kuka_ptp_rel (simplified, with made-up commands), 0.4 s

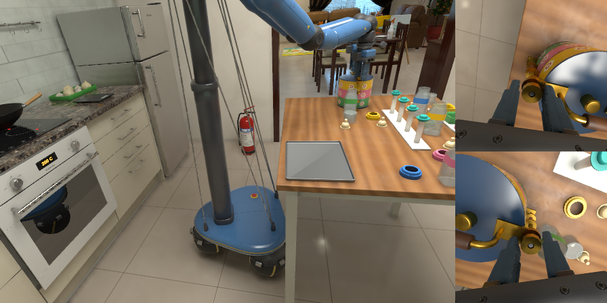R joints -25 43 56 0 -99 -170, 618 34 172, 0 0 -100, 26 -97 0, 34. L joints 0 42 58 0 -100 170, 667 213 173, 0 0 -100, -18 -98 0, 34. Torso joints 803. Base. Camera -29 -1204 519, -2 88 -48, 99 -4 -10

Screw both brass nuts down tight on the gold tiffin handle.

R: PTP_REL {A1 -0.02, A2 0.04, A3 -0.08, A4 -0.01, A5 0.03, A6 0.01}
R: GRIP(19.9)
L: PTP_REL {A1 0.02, A2 0.02, A3 -0.05, A4 0.01, A5 0.03, A6 -0.02}
L: GRIP(19.8)
